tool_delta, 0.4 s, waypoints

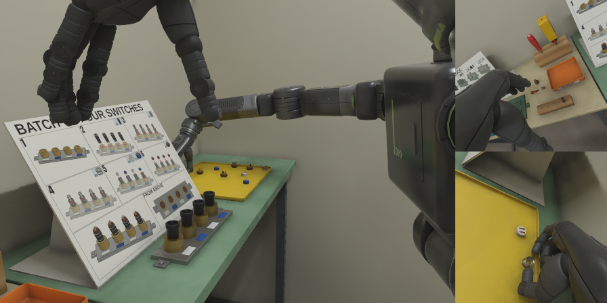R -154 334 1109, 0 100 0, -65 0 -76, 14, tips 18 26 107, 18 67 107, 6 44 74, -10 40 66, -22 39 59. L -73 32 315, 0 100 0, 99 0 -13, 96, tips 15 12 123, 21 -106 124, 4 -106 125, -13 -107 122, -28 -104 102. Base. Camera 343, 0 22 98, 100 2 0

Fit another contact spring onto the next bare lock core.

R500500500500500500491t500506499i501490501m500500499r500500500l500500500 L500500500500500500500 B500500500
